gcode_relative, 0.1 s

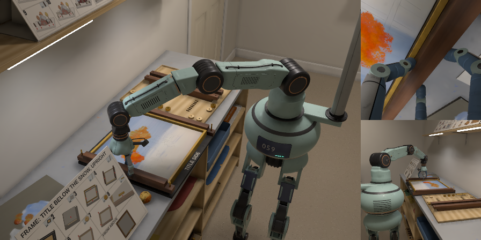R 466 -507 64, -1 1 -100, 100 -3 -1, 56, tips 0 -17 148, 40 22 147, -40 23 147. Base. Camera 1407 156 1110, -74 -33 -59, -42 91 1

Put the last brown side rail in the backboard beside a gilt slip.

G91 G1 X-0.3 Y-0.1 Z-2.2 A0.0 B0.0 C0.0 S41.5
